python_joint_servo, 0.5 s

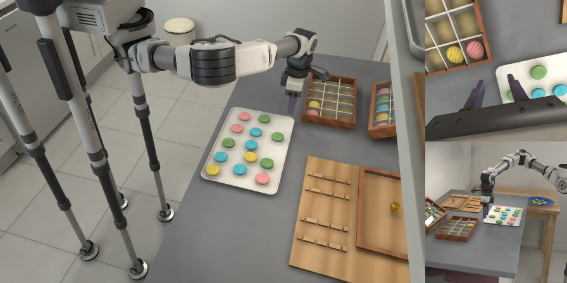R joints 36 109 -100 109 -75 75 69, 696 141 62, 1 1 -100, 0 -100 -1, 49. Torso joints 637. Base. Camera 738 -783 758, -24 68 -69, 95 31 -2
arm.servo_j([0.636, 1.905, -1.742, 1.903, -1.307, 1.301, 1.201])
arm.gripper.move(0.049)
torso.move(0.637)
base.move(0.000, 0.000, 0.000)

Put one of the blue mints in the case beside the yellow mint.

arm.servo_j([0.970, 1.879, -1.659, 2.220, -1.375, 1.313, 1.207])
